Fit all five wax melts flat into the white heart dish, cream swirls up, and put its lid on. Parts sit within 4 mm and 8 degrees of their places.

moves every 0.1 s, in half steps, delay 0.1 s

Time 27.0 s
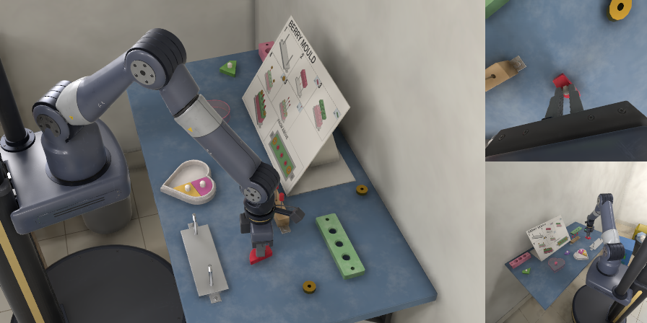C545 R500813487500600500509500400013e450691512

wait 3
R498476502500492500500
R493456509500478500500
R482452529500456500500
R471458547500436500500
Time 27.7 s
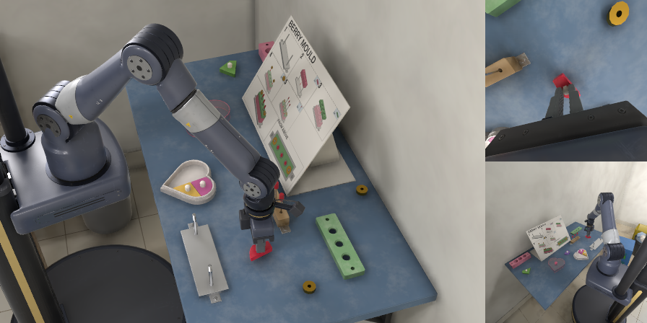C545 R498806490500600500527500404013e446685515

R466470558500426500500
R463482560502422500500
R464488558502420500500
R466490556502422500500
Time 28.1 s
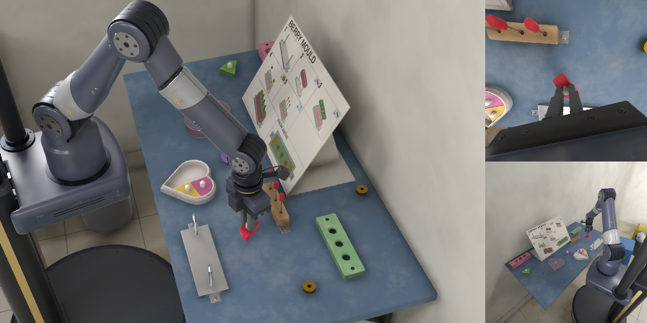C545 R492801501500600500571500429013e440678523

R466492556500420500500
R467490551500422500500
R467490551502422502500
R469492551502420502500
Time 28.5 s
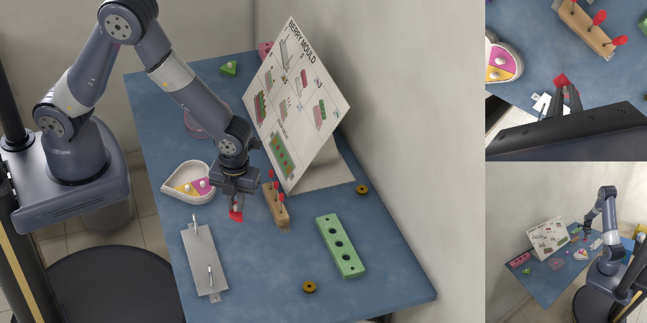C545 R484799513500600500598500482013e435673529

R469492551500420500500
R469490551500422500500
R467490551502422500500
R467490551502422500500
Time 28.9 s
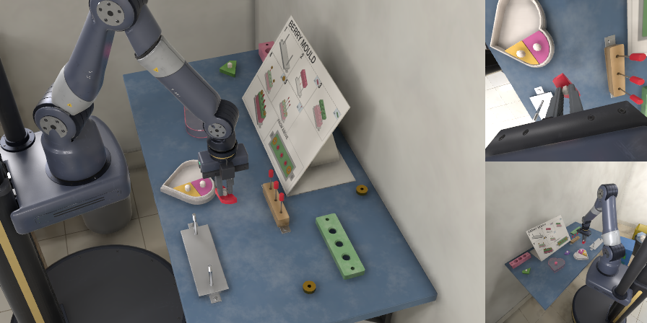C545 R478798525500600500591500542013e430669535

R467492551502420500500
R468492553500420502500
R466490554500422500500
R464490556502422500500
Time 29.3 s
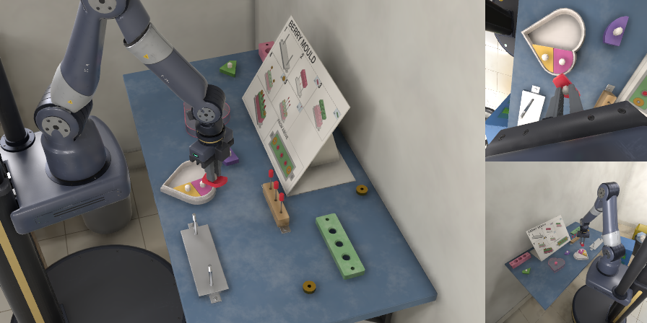C545 R471796537500600500550500587013e424665541

R463494560502422502500
R464502560500424502500
R471520549500434500500
R480538531502450500500
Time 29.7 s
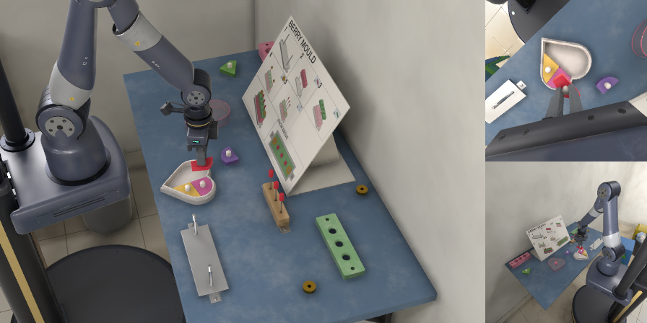C545 R463796550500600499494501600013e421664547

R490548516502472500500
R497544505
R498526500500498500500
R500508498
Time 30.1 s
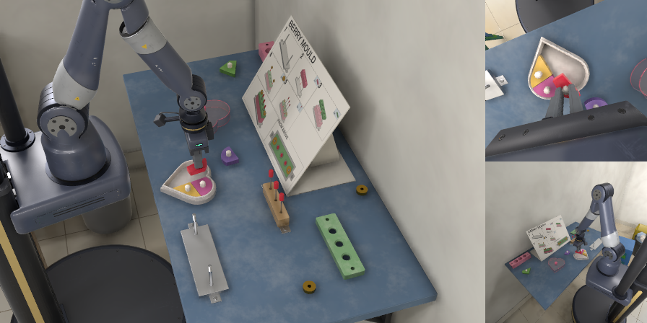C545 R461805553500600500476500597013e430668549

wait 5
R500500498
hold
hold
R500498500
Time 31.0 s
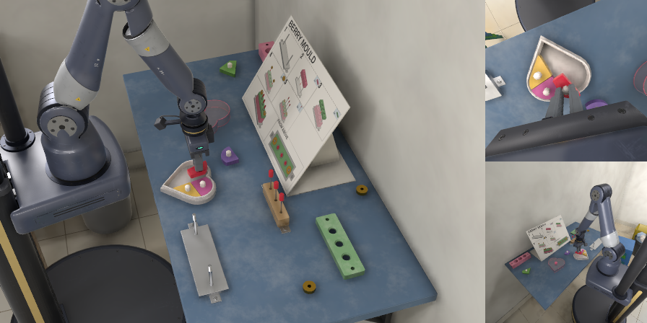C545 R461806553500600500476500597013e430669549

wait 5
R500504498500498500500
R500508498500496500500
R500510498
R500512498
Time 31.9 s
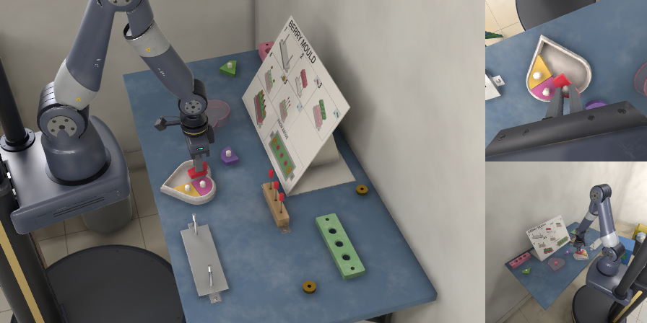C545 R461807552500600500474500597013e432669549

R498514500
R500516500
R500514498
R500512498
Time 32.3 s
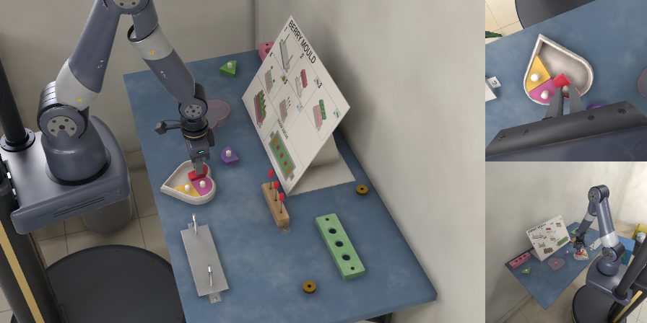C545 R461810552500600500474500597013e435672550

R500506500
hold
hold
R500504500502500500511
